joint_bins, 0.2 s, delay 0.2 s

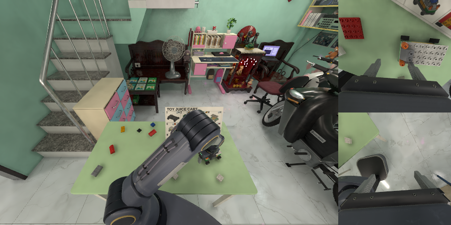R joints 10 -17 -26 115 -25 70 -24, 221 -441 1015, 0 1 -100, -10 -99 -1, 110. L joints -49 63 -27 91 11 41 71, 445 -44 796, -1 1 -100, 72 -69 -1, 77. Torso joints 484. Base. Camera 48 32 1504, 67 30 -68, 40 -91 0

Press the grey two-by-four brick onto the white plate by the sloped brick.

128 128 128 128 128 128 128 255 124 105 118 155 127 125 128 179 128 128 128 128
